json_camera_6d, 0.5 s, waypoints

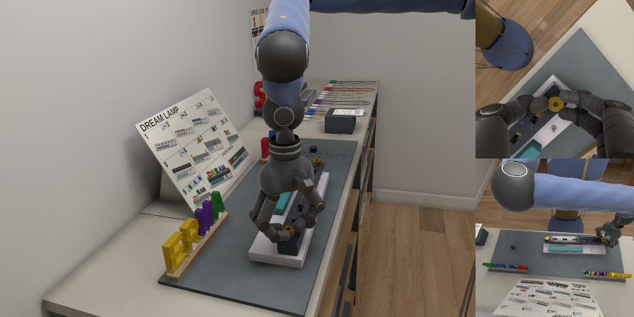R 107 156 780, 9 92 38, -94 21 -28, 15, tips 0 -21 158, 15 17 159, -15 16 159. Base. Camera 1392, -9 -92 -39
{"arm": {"position": [0.107, 0.156, 0.780], "rotation": [0.335, 0.334, -0.881, -0.938, 0.209, -0.278], "gripper": 0.015, "thumb": [0.000, -0.021, 0.158], "index": [0.015, 0.017, 0.159], "middle": [-0.015, 0.016, 0.159]}, "base": [0.000, 0.000, 0.000]}

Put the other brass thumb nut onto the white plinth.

{"arm": {"position": [0.106, 0.155, 0.782], "rotation": [0.868, 0.112, -0.483, -0.487, 0.381, -0.786], "gripper": 0.024, "thumb": [0.000, -0.025, 0.158], "index": [0.015, 0.022, 0.159], "middle": [-0.015, 0.020, 0.159]}, "base": [0.000, 0.000, 0.000]}
